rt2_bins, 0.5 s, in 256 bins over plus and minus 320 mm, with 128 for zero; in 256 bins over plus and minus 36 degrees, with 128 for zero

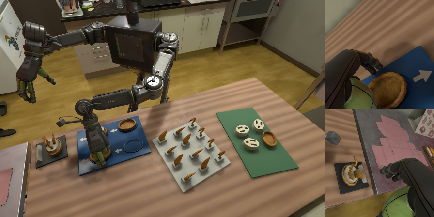R 548 -185 251, 0 0 -100, 100 0 0, 96, tips 15 -12 123, 21 106 124, 4 106 125, -13 107 122, -28 104 102. L 644 79 35, 1 3 -100, -73 -68 -2, 76, tips 15 -1 125, 24 -92 125, 6 -91 125, -10 -41 60, -22 -40 56. Base. Camera 912 444 728, -65 -19 -73, -30 95 2

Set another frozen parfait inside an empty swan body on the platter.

0 128 128 128 128 128 128 0 128 128 128 128 128 128 128 128 128 128 128 128 128 128 128 126 131 138 128 128 131 56 128 128 128 128 128 128 128 128 128 128 129 130 128 128 129 128 128 128
